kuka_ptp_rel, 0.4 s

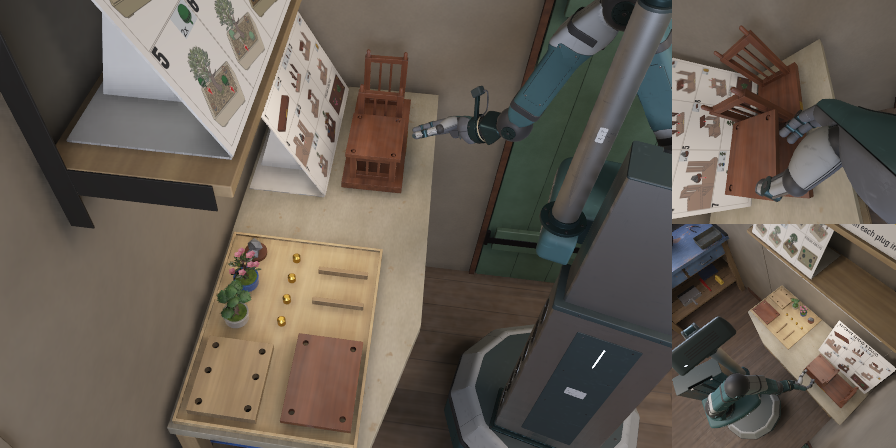R joints -80 28 136 -40 113, 132 528 1006, -40 88 -26, 78 18 -60, 66, tips 15 6 125, 21 87 125, 4 87 125. Torso joints 684. Base. Camera -959 282 2010, 58 25 -77, 38 -92 0

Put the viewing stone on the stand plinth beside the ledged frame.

PTP_REL {A1 0.11, A2 -2.71, A3 -2.04, A4 7.18, A5 -14.62}
GRIP(65.5)
